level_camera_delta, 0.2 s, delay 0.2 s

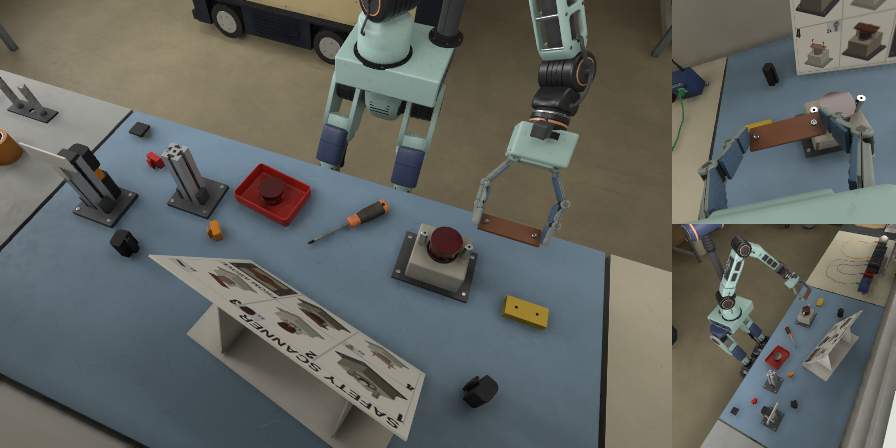R 317 620 384, -27 64 -72, -93 0 36, 109. Base. Camera 1573, 0 84 53, 100 0 0

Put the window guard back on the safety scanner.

R406490498500501500491 B500500500
